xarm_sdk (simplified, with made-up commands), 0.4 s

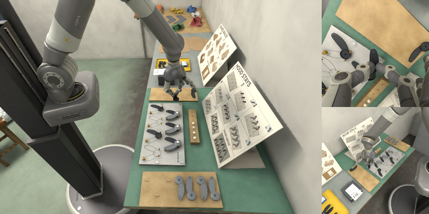R 553 26 897, 3 1 -100, 97 23 4, 0, tips 0 -13 176, 30 111 168, 0 11 178, -30 110 168. Base. Camera 307 -674 1485, 16 71 -68, 96 -27 -6
arm.set_servo_cartesian([553.1, 26.3, 897.1, 178.0, 0.2, 103.5])
arm.set_gripper_position(1)
arm.move_thumb(0.0, -12.9, 176.0)
arm.move_index(30.3, 110.7, 167.8)
arm.move_middle(0.0, 10.7, 178.2)
arm.move_ring(-30.3, 110.1, 167.7)
base.move(0.0, 0.0, 0.0)

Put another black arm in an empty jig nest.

arm.set_servo_cartesian([459.9, -26.9, 890.0, 178.3, -0.2, 126.6])
arm.set_gripper_position(0)
arm.move_thumb(0.0, -11.3, 175.0)
arm.move_index(30.3, 111.2, 167.7)
arm.move_middle(0.0, 6.8, 176.6)
arm.move_ring(-30.3, 110.2, 167.7)
